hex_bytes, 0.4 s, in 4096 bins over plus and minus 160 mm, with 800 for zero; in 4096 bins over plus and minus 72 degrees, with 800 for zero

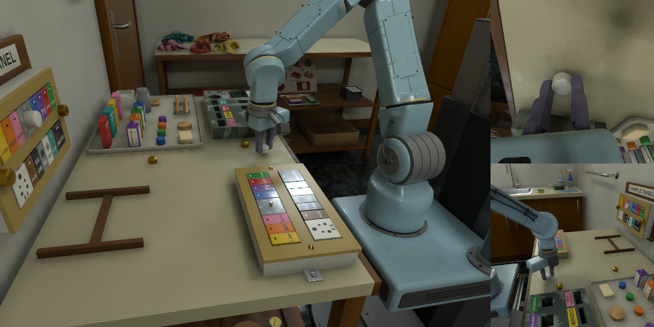R 47 365 746, 0 100 0, -76 1 -65, 23. Camera 388, 1 48 87, 100 -2 0

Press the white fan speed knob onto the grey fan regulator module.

97C9535FB800800800CEE
